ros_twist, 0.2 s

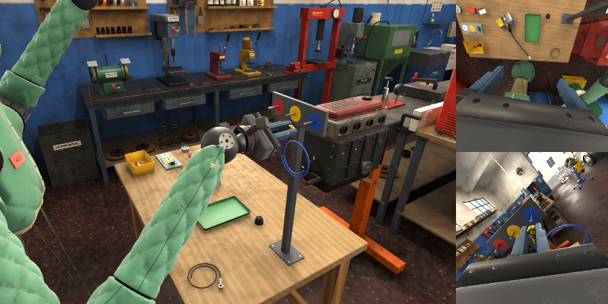R 898 -432 570, 99 17 0, 15 -85 -51, 16. L 731 -40 787, 0 0 -100, 0 -100 0, 110. Camera 490 -1062 865, 31 84 -44, 94 -35 0

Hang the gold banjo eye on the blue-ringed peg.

right_twist: {linear: {x: 0.027, y: 0.008, z: 0.003}, angular: {x: 0.00, y: 0.00, z: 0.00}}
right_gripper: {position: 0.000}
left_twist: {linear: {x: -0.005, y: 0.003, z: 0.003}, angular: {x: 0.00, y: 0.00, z: 0.00}}
left_gripper: {position: 0.110}
